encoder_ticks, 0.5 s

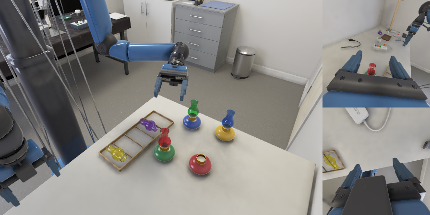R joints 7 -1 113 0 -112 -7, 415 -259 170, 0 0 -100, 0 -100 0, 94. L joints 27 0 96 75 -91 96, 497 186 248, 44 -86 -26, -89 -46 0, 79. Torso joints 807. Base. Camera 839 -258 654, -50 59 -64, 76 65 0
2133,2035,3337,2049,772,1965,94,2354,2048,3144,2899,1007,3144,79,807,0,0,2048

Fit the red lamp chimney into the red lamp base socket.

2133,2037,3343,2049,764,1965,94,2354,2049,3153,2899,1005,3153,79,755,0,0,2048
